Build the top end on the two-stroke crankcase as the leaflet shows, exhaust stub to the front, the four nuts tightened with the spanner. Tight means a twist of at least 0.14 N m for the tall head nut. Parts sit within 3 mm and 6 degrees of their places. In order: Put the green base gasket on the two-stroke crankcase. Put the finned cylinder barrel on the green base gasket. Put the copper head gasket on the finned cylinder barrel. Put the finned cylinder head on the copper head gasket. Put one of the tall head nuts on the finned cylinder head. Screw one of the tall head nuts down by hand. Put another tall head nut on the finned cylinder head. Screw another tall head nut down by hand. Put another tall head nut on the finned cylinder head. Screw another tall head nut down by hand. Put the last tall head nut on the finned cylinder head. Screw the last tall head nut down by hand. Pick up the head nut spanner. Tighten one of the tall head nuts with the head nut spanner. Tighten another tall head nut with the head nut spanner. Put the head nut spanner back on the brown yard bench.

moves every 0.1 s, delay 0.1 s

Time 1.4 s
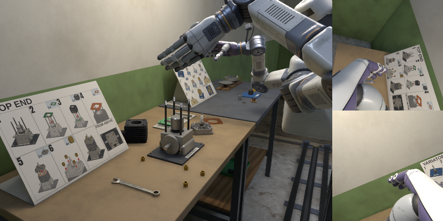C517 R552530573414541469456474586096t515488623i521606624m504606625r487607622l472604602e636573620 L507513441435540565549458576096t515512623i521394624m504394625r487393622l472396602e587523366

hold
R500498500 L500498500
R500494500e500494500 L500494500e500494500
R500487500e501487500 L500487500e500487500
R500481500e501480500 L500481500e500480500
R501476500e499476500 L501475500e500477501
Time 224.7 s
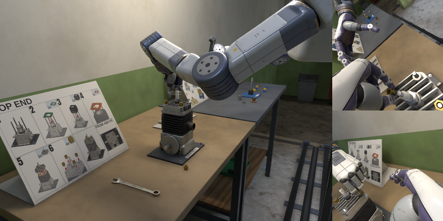C517 R528554538484557419402500519096t515480619i521614620m504615621r487615618l472612597e640531590 L510563506500600501441500419000t509462624i523444625m506455569r490459562l478459557e533529420

Lt496499500i503499500
Lt496501500i505497500
Lt499502500i502496500
Lt504505500i497494500
Lt509506500i491495500
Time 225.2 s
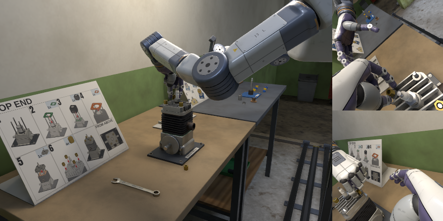C517 R528554538484557419402500519096t515480619i521614620m504615621r487615618l472612597e640531590 L510563506500600500441500419001t506464625i526440626m506455569r490459562l478459557e533529420

Lt512504500i489496500
Lt509500499i492500499
Lt505494499i497506499
Lt501488497i500512497
Lt500486497i502514497
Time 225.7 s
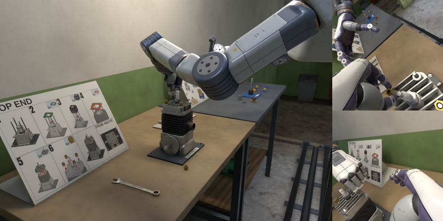C517 R528554538484557419402500519096t515480619i521614620m504615621r487615617l472612597e640531590 L510563506500600501441500419001t518464624i516440625m506455569r490459562l478459557e533529420

Lt497489497
Lt497489497
Lt497488496i503512496
Lt498487496i503513496
Li504513495
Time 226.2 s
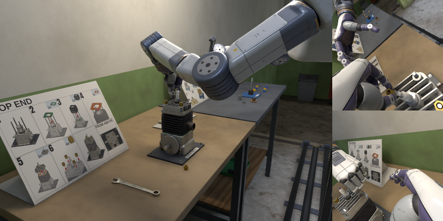C517 R528554538484557419402500519096t515480619i521614620m504615621r487615618l472612597e640531590 L510563506500600501441500419000t514464624i518441626m506455569r490459562l478459557e533529420

Lt499486497i503513496
Lt500485497
Li500513496
hold
Lt497498499i503500500
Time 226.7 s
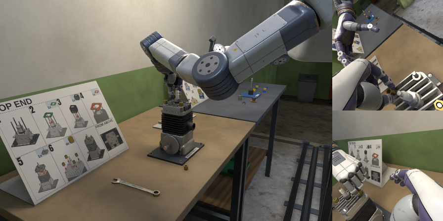C517 R528554538484557419402500519096t515480619i521614620m504615621r487615618l472612597e640531590 L510563506500600501441500419000t509462625i523444626m506455569r490459562l478459557e533529420

Lt495501499i505498499
Li504497499
Lt501504500i500495500
Lt507505500i493494500
Lt512505500i489495500
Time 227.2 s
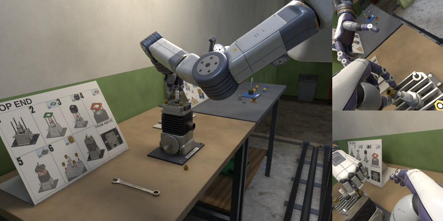C517 R528554538484557419402500519096t515480619i521614620m504615621r487615618l472612597e640531590 L510563506500600501441500419003t507465624i525439625m506455569r490459562l478459557e533529420

Lt511502500i491498500
Lt507497499i495503500
Lt502491498i499510498
Lt500486497i501514497
Lt497488497i502513497
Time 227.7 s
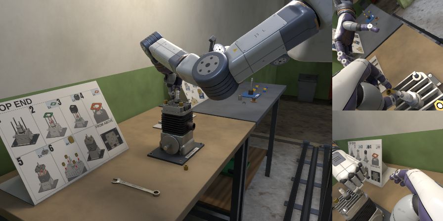C517 R528554538484557419402500519096t515480619i521614620m504615621r487615618l472612597e640531590 L510563506500600501441500419001t518464624i516440625m507455569r490459562l478459557e533529420

hold
Lt497488496i503513496
hold
Lt499487496i504513495
Lt499486497i503513496
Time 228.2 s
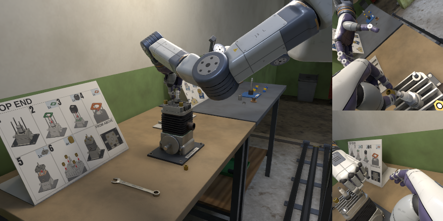C517 R528554538484557419402500519096t515480619i521614620m504615621r487615618l472612597e640531590 L510563506500600501441500419000t514464624i518441625m506455569r490459562l478459557e533529420

Li503513496
Lt501485497
Li500513496
Lt497497500i502501500
Lt496500499i504499499
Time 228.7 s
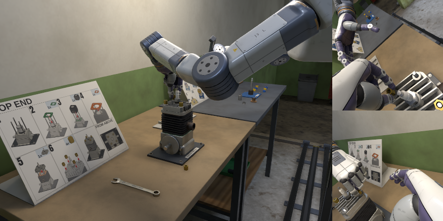C517 R528554538484557419402500519096t515480619i521614620m504615621r487615617l472612597e640531590 L509563506500600501441500419000t508462625i524444626m506455569r490459562l478459557e533529420

Lt496501499i504497499
Lt499503499i501496500
Lt505505500i496494501
Lt510506500i490494500
Lt512504500i489496500
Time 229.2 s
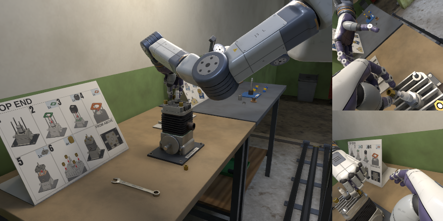C517 R528554538484557419402500519096t515480619i521614620m504615621r487615618l472612597e640531590 L510563506500600501441500419004t510466624i523437625m506455569r490459562l478459557e533529420

Lt508499499i493501499
Lt504493499i498508499
Lt501487497i501513497
Lt501487497i502514497
Lt497489497
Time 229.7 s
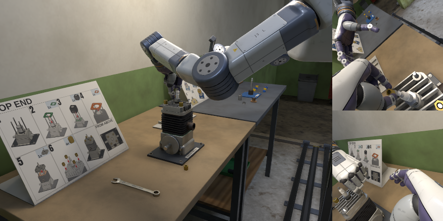C517 R528554538484557419402500519096t515480619i521614620m504615621r487615618l472612597e640531590 L510563506500600501441500419001t518464624i516440625m506455569r490459562l478459557e533529420

Lt497489497
Lt497488497i503513496
Lt498487496
Lt499486496i504513495
hold
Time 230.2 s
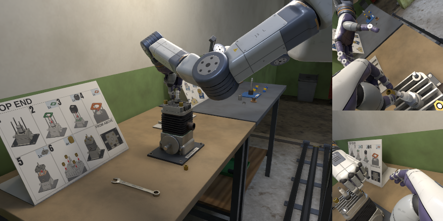C517 R528554538484557419402500519096t515480619i521614620m504615621r487615618l472612597e640531590 L510563506500600501441500419000t513463624i519441626m506455569r490459562l478459557e533529420

Lt500485497i502513496
hold
Li499512496
Lt497499500i503500500
Lt496501500i505497500
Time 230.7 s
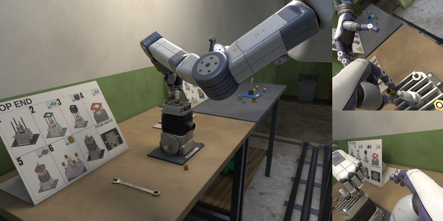C517 R528554538484557419402500519096t515480619i521614620m504615621r487615618l472612597e640531590 L510563506500600501441500419000t508461625i524444625m506455569r490459562l478459557e533529420

Lt497502499i503496500
Lt502504499i498495500
Lt508506500i492494500
Lt511505500i489496500
Lt510502500i491499500
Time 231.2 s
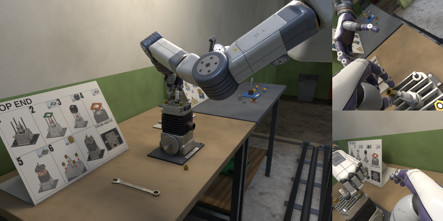C517 R528554538484557419402500519096t515480619i521614620m504615621r487615618l472612597e640531590 L510563506500600501441500419006t512467625i520437625m506455569r490459562l478459557e533529420

Lt506495499i496505499
Lt502489498i500511498
Lt500486497i502514497
Lt497488497
Li502512496
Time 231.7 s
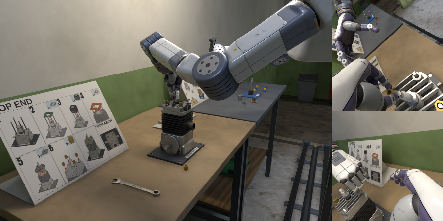C517 R528554538484557419402500519096t515480619i521614620m504615621r487615618l472612597e640531590 L510563506500600501441500419001t517464624i516440626m507455569r490459562l478459557e533529420

Li503512495
Lt498488496i504513495
Lt499487496
Lt499486496i503513496
Li502513496
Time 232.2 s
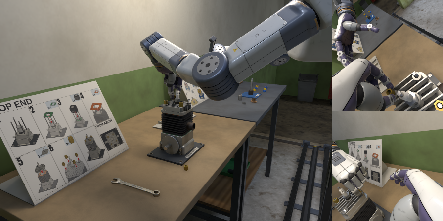C517 R528554538484557419402500519096t515480619i521614620m504615621r487615618l472612597e640531590 L510563506500600500441500419000t513463624i520441625m506455569r490459562l478459557e533529420

Lt500485497
Li500513496
Lt497498500i503501500
Lt496500500i504498500
Lt497502500i504497500
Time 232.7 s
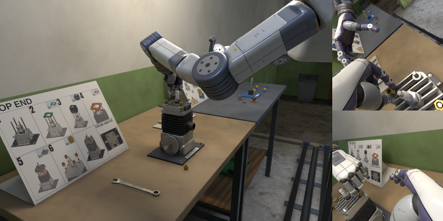C517 R528554538484557419402500519096t515480619i521614620m504615621r487615618l472612597e640531590 L510563506500600501441500419000t506462625i526444625m506455569r490459562l478459557e533529420

Lt500503500i500495500
L500501500t506505499i494494500
Lt511505500i490495500
Lt512504500i490497500
Lt507499499i494502499
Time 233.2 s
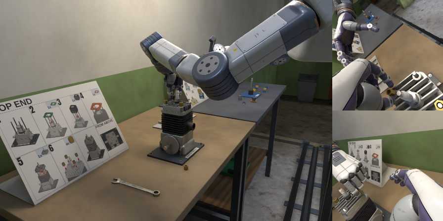C517 R528554538484557419402500519096t515480619i521614620m504615621r487615617l472612597e640531590 L510563506500600501441500419006t515467625i518436625m506455569r490459562l478459557e533529420

Lt503492498i498509498
Lt500486497i501514497
Lt498488497i502513497
Lt497489497
L500500500t497488496i503512496
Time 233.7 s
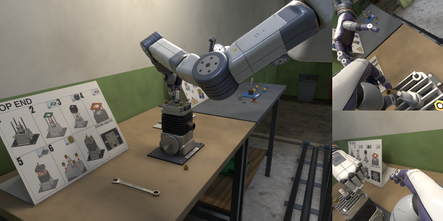C517 R528554538484557419402500519096t515480619i521614620m504615621r487615618l472612597e640531590 L510563506500600501441500419001t517464624i516440625m507455569r490459562l478459557e533529420

hold
Lt498487496i503513496
Lt499486496i503513496
Li503513496
Lt500485497
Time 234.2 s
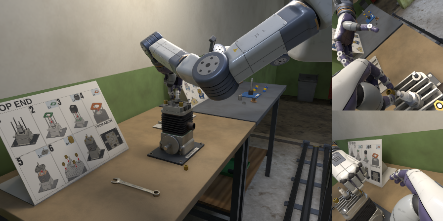C517 R528554538484557419402500519096t515480619i521614620m504615621r487615618l472612597e640531590 L510563506500600501441500419000t512463624i521442625m506455569r490459562l478459557e533529420

Li501512496
Lt497497500i502502500
Lt496499500i504499500
Lt496501500i504497500
Lt499502499i502496499
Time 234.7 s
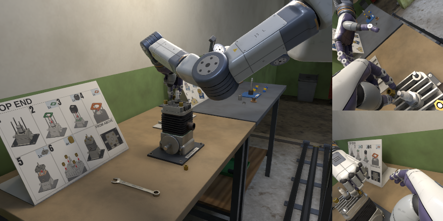C517 R528554538484557419402500519096t515480619i521614620m504615621r487615617l472612597e640531590 L510563506500600501441500419000t505462625i527443625m506455569r490459562l478459557e533529420

Lt504505499i497495500
Lt509506499i491494500
Lt512505500i489496500
Lt509500500i492500500
Lt505494499i497506499
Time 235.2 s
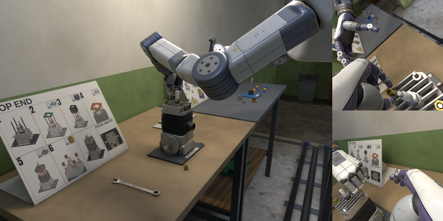C517 R528554538484557419402500519096t515480619i521614620m504615621r487615617l472612597e640531590 L510563506500600501441500419007t517468624i516436625m506455569r490459562l478459557e533529420

Lt501488498i500512498
Lt500486497i502514497
Lt497488497
Li503512496
Lt497488496
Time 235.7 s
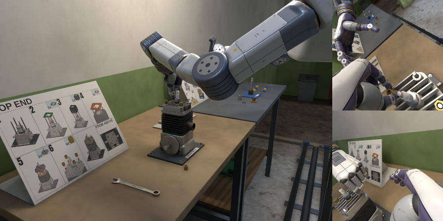C517 R528554538484557419402500519096t515480619i521614620m504615621r487615618l472612597e640531590 L510563506500600501441500419001t516464624i516440626m506455569r490459562l478459557e533529420

Lt498487496i503513495
Li503513496
Lt500486496
Lt500485497i502513496
hold
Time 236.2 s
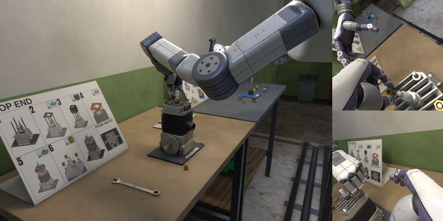C517 R528554538484557419402500519096t515480619i521614620m504615621r487615618l472612597e640531590 L510563506500600501441500419000t511463625i522443626m506455569r490459562l478459557e533529420

hold
Lt497498500i503500500
Lt496501499i505498500
Lt497502499i504497500
Lt501504499i499495500
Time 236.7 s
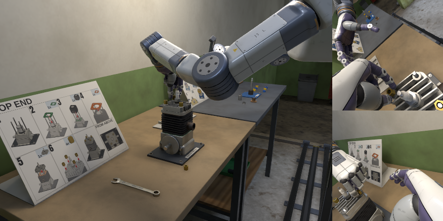C517 R528554538484557419402500519096t515480619i521614620m504615621r487615617l472612597e640531590 L510563506500600501441500419000t505462624i528442625m506455569r490459562l478459557e533529420

Lt507506500i493494500
Lt511505500i489495500
Lt511502500i491498500
Lt507497499i495503499
Lt502490498i499510498
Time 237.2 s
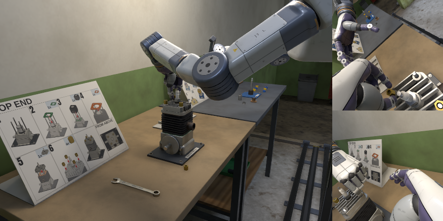C517 R528554538484557419402500519096t515480619i521614620m504615621r487615618l472612597e640531590 L510563506500600501441500419005t518467624i516437625m506455569r490459562l478459557e533529420

Lt500486497i501514497
Lt497488498i502513497
Lt497489497
Lt497488497i503512496
Lt498487496i503512496
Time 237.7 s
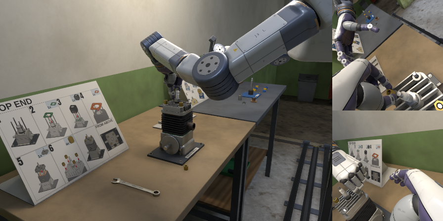C517 R528554538484557419402500519096t515480619i521614620m504615621r487615617l472612597e640531590 L510563506500600501441500419001t515464624i517441626m506455569r490459562l478459557e533529420

Li503513496
Lt499486496i503513496
hold
Lt500485497i501513496
hold
